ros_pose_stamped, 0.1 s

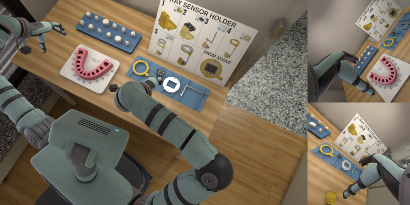R 467 23 238, 0 0 -100, 100 0 0, 81, tips 13 -10 103, 18 89 104, 3 90 105. L 385 410 290, 0 0 -100, -100 0 0, 81, tips 13 10 103, 18 -89 104, 3 -90 105. Base. Camera 260 -158 961, 24 19 -95, 62 -78 0
right_pose: {position: {x: 0.4670, y: 0.0231, z: 0.2376}, orientation: {x: 0.708, y: 0.707, z: -0.001, w: 0.001}}
right_gripper: {position: 0.0806}
right_thumb: {thumb_x: 0.0126, thumb_y: -0.0103, thumb_z: 0.1033}
right_index: {index_x: 0.0178, index_y: 0.0890, index_z: 0.1043}
right_middle: {middle_x: 0.0034, middle_y: 0.0896, middle_z: 0.1053}
left_pose: {position: {x: 0.3851, y: 0.4104, z: 0.2901}, orientation: {x: 0.707, y: -0.707, z: 0.001, w: 0.002}}
left_gripper: {position: 0.0806}
left_thumb: {thumb_x: 0.0127, thumb_y: 0.0104, thumb_z: 0.1033}
left_index: {index_x: 0.0178, index_y: -0.0891, index_z: 0.1042}
left_middle: {middle_x: 0.0034, middle_y: -0.0896, middle_z: 0.1052}
base: {forward: 0.0000, left: 0.0000, turn_left: 0.000}

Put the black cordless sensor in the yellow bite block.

right_pose: {position: {x: 0.4669, y: 0.0218, z: 0.2379}, orientation: {x: 0.708, y: 0.707, z: 0.000, w: 0.000}}
left_pose: {position: {x: 0.3852, y: 0.4089, z: 0.2907}, orientation: {x: 0.707, y: -0.707, z: 0.000, w: 0.000}}
base: {forward: 0.0168, left: 0.0476, turn_left: -0.013}
